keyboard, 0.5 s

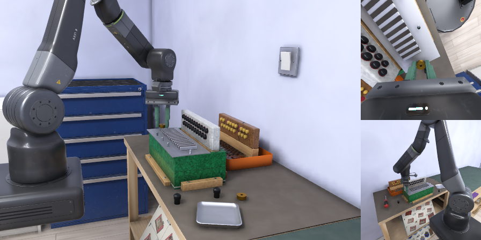R -60 273 1086, 0 100 0, -100 0 9, 22. Base. Camera 387, 0 23 97, 100 -1 0

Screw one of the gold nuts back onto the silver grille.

> f1 e13 z10
